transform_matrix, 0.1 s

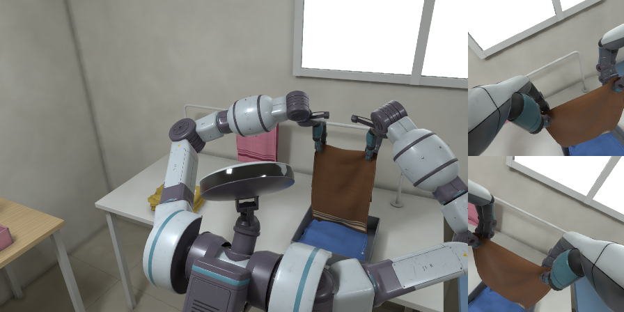R 737 -236 1204, 9 16 -98, 100 0 10, 0, tips 21 49 153, 30 66 155, 6 62 154. L 737 -49 1204, 9 -16 -98, -100 -1 -9, 0, tips 21 -50 152, 29 -68 155, 6 -65 154. Base. Camera -554 -367 1816, 79 43 -44, 46 -89 -4
right matrix: -0.010 0.995 0.095 0.737 0.987 -0.005 0.160 -0.236 0.160 0.095 -0.983 1.204; gripper: 0.000; thumb: 0.021 0.049 0.153; index: 0.030 0.066 0.155; middle: 0.006 0.062 0.154
left matrix: -0.009 -0.996 0.090 0.737 -0.988 -0.005 -0.156 -0.049 0.156 -0.091 -0.984 1.204; gripper: 0.000; thumb: 0.021 -0.050 0.152; index: 0.029 -0.068 0.155; middle: 0.006 -0.065 0.154
base: 0.000 0.000 0.000

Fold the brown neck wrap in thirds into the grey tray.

right matrix: -0.011 0.996 0.087 0.726 0.987 -0.003 0.158 -0.236 0.158 0.088 -0.984 1.194; thumb: 0.023 0.058 0.150; index: 0.030 0.058 0.152; middle: 0.006 0.059 0.152
left matrix: -0.008 -0.997 0.081 0.726 -0.988 -0.005 -0.154 -0.049 0.154 -0.081 -0.985 1.195; thumb: 0.023 -0.059 0.150; index: 0.029 -0.061 0.152; middle: 0.006 -0.064 0.153
